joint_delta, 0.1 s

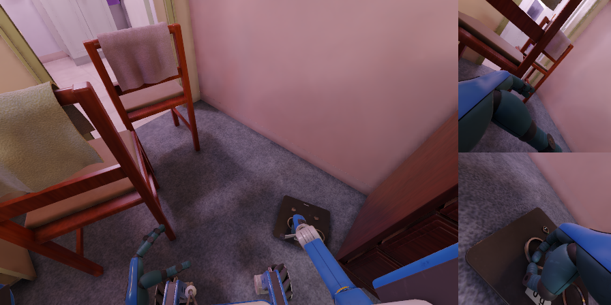R joints -2 13 -7 60 -13 -25 42, 445 -331 17, 0 1 -100, 93 -36 0, 0, tips 18 35 106, 19 53 107, 6 45 63. L joints -56 15 -20 130 -22 13 103, 299 121 399, 62 -77 -14, -78 -62 -3, 96, tips 15 12 123, 21 -106 124, 4 -106 125. Torso joints 141. Base. Head -5 48. Camera 129 -7 930, 67 -6 -74, -9 -100 0

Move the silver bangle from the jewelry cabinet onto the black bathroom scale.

R499501500501501500500501t500501500i500499500 B500500500 E501500
